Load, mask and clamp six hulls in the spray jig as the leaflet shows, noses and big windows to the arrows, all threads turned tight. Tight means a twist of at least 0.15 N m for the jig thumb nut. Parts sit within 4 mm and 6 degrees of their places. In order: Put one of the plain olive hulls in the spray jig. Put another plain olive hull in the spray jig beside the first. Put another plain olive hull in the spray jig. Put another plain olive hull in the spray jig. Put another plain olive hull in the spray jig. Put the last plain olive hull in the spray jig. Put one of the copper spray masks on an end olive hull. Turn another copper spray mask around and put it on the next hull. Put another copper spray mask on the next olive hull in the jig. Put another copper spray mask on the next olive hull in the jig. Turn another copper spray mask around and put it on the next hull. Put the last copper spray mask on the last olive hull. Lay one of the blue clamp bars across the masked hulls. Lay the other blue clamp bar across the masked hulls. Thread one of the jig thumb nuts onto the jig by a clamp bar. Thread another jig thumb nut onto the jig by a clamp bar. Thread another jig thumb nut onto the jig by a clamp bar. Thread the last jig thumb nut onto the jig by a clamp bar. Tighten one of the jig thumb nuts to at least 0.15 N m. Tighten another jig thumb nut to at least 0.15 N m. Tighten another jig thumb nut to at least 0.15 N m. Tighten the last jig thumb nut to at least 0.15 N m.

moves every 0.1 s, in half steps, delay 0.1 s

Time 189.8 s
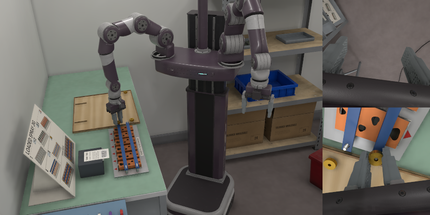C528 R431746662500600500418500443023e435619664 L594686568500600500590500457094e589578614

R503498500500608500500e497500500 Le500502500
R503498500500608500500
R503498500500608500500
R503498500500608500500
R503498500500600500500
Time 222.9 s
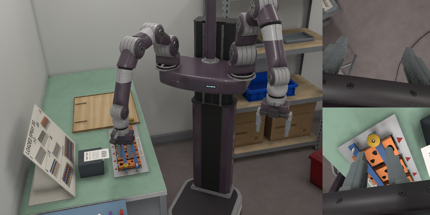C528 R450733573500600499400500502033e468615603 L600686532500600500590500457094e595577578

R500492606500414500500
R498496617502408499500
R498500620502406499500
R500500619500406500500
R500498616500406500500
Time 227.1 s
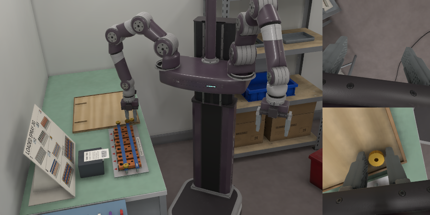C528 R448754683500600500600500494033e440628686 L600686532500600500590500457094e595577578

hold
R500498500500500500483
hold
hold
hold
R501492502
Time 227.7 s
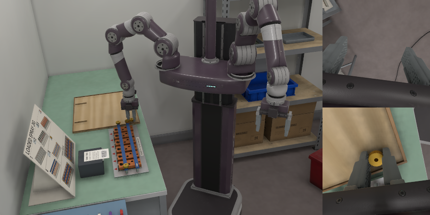C528 R448754683500600500600500494023e440628686 L600686532500600500590500457094e595577578

R501480502500500500490
R503468500
R500462500
R500460497
R502454496500498500500
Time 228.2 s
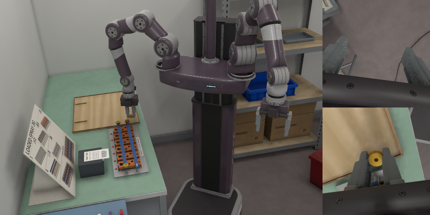C528 R448746683500600500600500494023e442619685 L600686532500600500590500457094e595577578

R503446483500488500500
R505436462500474500500
R509444434500456500500
R512466405500440500500
R514486386499428498500
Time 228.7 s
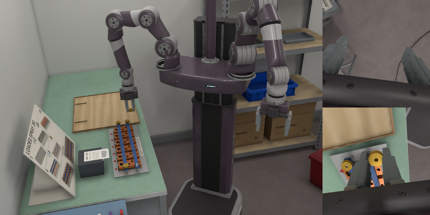C528 R449733671500600501598500520023e445607675 L600686532500600500590500457094e595577578

R515496381497422500500
R515500381497422500500
R516500382497422500500
R518500381497420500500
R516500379496420498500
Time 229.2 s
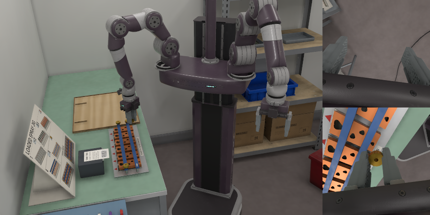C528 R454732634499600501553499585023e453605633 L600686532500600500590500457094e595577578

R514500379496422498500
R512500380497422500500e541502413 Le500502500
R512500380497420500500e540508419
R512502380500420500500e546512437 Le500500500
R515500381498422501500
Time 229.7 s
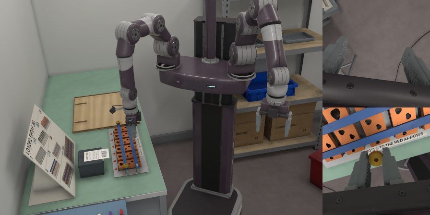C528 R458732601500600501481499598023e466606612 L600686532500600500590500457094e595577578

R519500380497422500500
R516502385499424498500
R513502395499432498500
R511514416497446500500
R506534444497464500500
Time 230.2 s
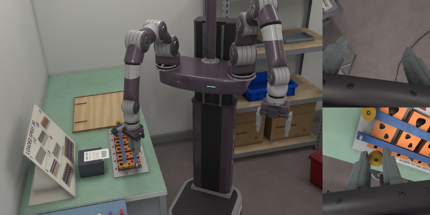C528 R462732573500600501429499570023e474611601 L600686532500600500590500457094e595577578

R503542470497480500500
R502536489
R499524498
R500510503
hold
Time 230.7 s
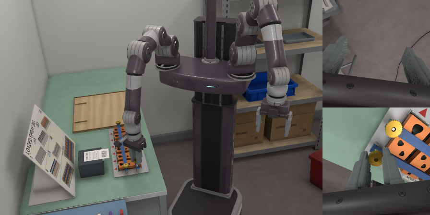C528 R463741567500600500420500560023e475621596 L600686532500600500590500457094e595577578

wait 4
R500498503
hold
hold
R500506503
R497514502
R498518501
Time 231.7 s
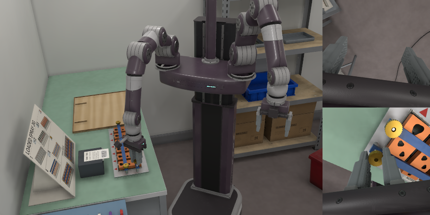C528 R463742568500600500420500560023e475622596 L600686532500600500590500457094e595577578

R500516503
hold
hold
hold
R497498502500546500500
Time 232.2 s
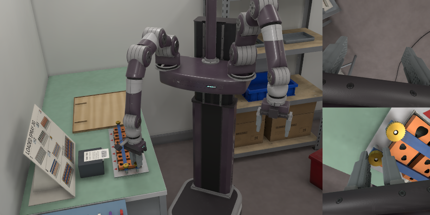C528 R463745567500600500420500560023e475625596 L600686532500600500590500457094e595577578

R497498502500592500500
R497498502500606500500
R497498502500608500500
R497498502501610502500
R497498502501610502500
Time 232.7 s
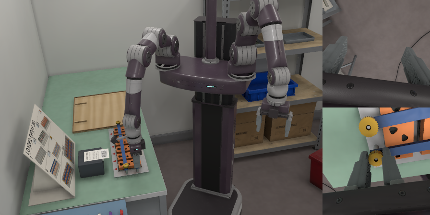C528 R463745567500600500493500600023e474626596 L600686532500600500590500457094e595577578

R498498504501608502500
R498498504501608502500
R498498504501610502500
R498498504500610500500
R500498503500610500500
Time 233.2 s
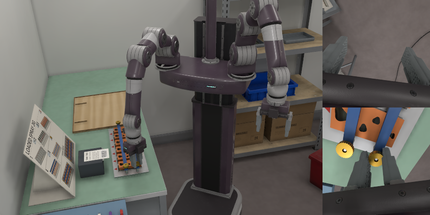C528 R463745567500600500582500557023e475626596 L600686532500600500590500457094e595577578

R498498501501610502500
R498498501501608502500
R498498501498608501500
R498498501498608501500
R497498502500608500500
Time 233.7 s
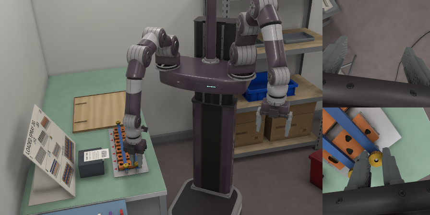C528 R463745567500600500591500458023e475626596 L600686532500600500590500457094e595577578

R497498502501608502500
R497498502501608502500
R497498502500608503500
R497498502500608503500
R497496502500608500500
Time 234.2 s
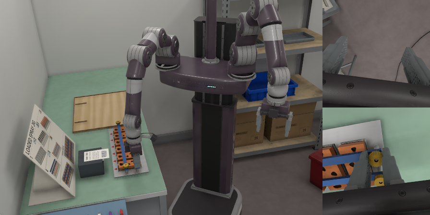C528 R463745567500600500500500400023e475626596 L600686532500600500590500457094e595577578

R497496502500608500500
R497496502501608502500
R497496502501608502500
R498496504500608503500
R498496504500608503500
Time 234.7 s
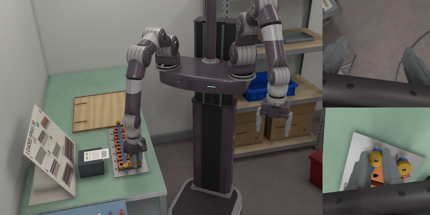C528 R463745567500600500420500440023e475626596 L600686532500600500590500457094e595577578

R498496504501608502500
R498496504501600502500
R498496504500562500500
R498496504500522500500
hold
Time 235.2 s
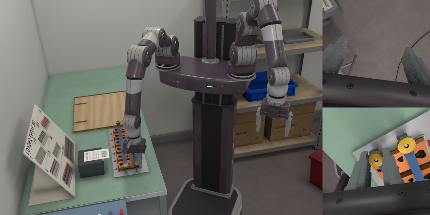C528 R463745567500600500401500516023e475626596 L600686532500600500590500457094e595577578

hold
R498496504500500500510 L494498505500490500460
L486498508500474500460
R498486504 L473498510500452500460
R500476503500498500500 L461498514500434500482
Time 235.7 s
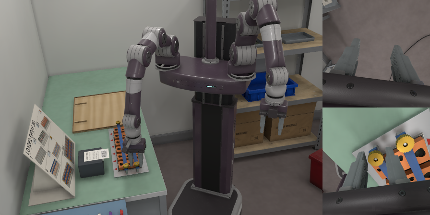C528 R463745567500600500401500516033e474626596 L598686532500600500596500470054e594577578

R500470503500494500500 L455498516500420500500
R501466504500484500500 L451498518500410500500
R502462506500458500500 L448498518500406500500
R503460510502432499500 L448498518498408501500
R501464512502414499500 L451498518498408501500
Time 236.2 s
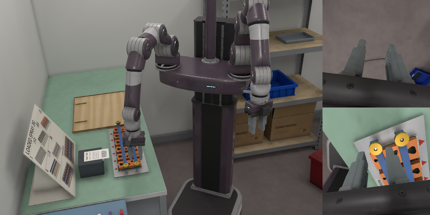C528 R463735569500600500401500485033e476616598 L583686537501600500583500556036e586575581

R499470513500406500500 L451498518500406500500
R501478514500404500500 L450498516501406502500
R502482513499402498500 L450498516500408503500
R502486513500402497500 L450498516498408501500
R502486513502402499503 L450498516500406500500
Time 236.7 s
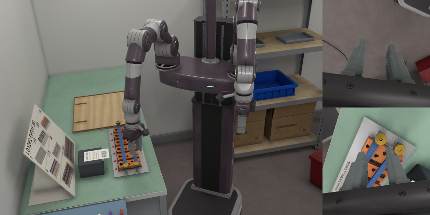C528 R463729571500600500444500417033e476611601 L571686540500600500517500598036e581575583

R502488513500402500500 L450498516500406500500
R502490513499402498500 L451498518498408501500
R502492513502402499500 L455498516500414503500
R501490512500402500500 L459498515500424503500
R502492513499402498500 L471498511500446500500
